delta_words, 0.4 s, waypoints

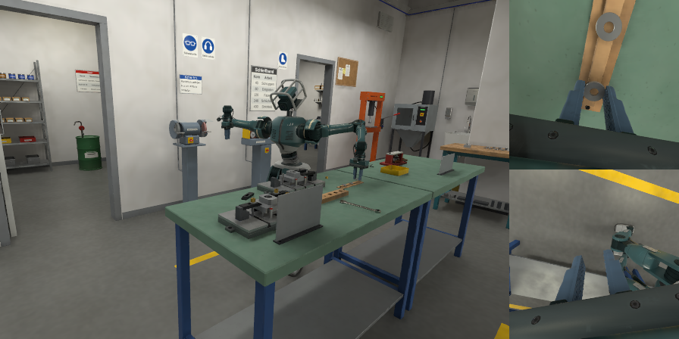R -197 279 2213, 0 100 0, 34 0 94, 26. L 681 467 1837, 1 100 0, -65 0 76, 26. Base. Camera 502, 1 23 97, 100 -3 0

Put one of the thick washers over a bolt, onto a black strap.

R right 0 L left 63 up 54 near 12 cw 7 close 26
